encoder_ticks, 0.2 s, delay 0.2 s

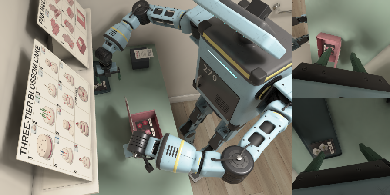R joints 79 66 -95 84 85 -69 -54, 435 -475 62, -1 1 -100, -96 29 1, 110. L joints 98 20 -93 70 105 -80 -57, 532 69 233, -8 -24 -97, 96 -27 -1, 60. Torso joints 519. Base. Camera 687 412 1184, -28 -49 -83, -87 50 0
2949,2795,969,3002,3018,1266,1436,110,3168,2272,985,2842,3240,1142,1399,60,519,0,0,2048

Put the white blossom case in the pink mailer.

2928,2648,1001,2710,3062,1267,1282,110,3168,2272,985,2842,3241,1142,1399,60,519,0,0,2048
